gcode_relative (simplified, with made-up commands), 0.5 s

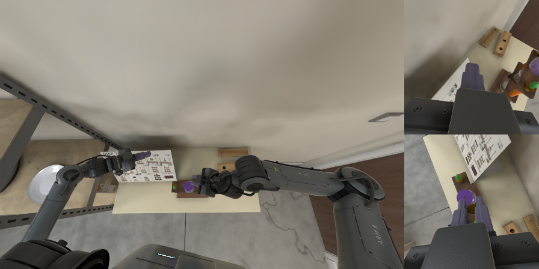R 267 51 428, 2 57 -82, 100 -3 0, 16. L 350 318 371, 56 -66 -50, -77 -64 0, 0. Base. Head 11 66. Camera 218 11 1038, 40 8 -91, 19 -98 0

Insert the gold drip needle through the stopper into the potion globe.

T1 G91 G1 X-20.3 Y29.2 Z1.4 A0.0 B0.0 C1.3 S0.0
T2 G91 G1 X0.0 Y0.0 Z0.0 A0.0 B0.0 C0.0 S0.4
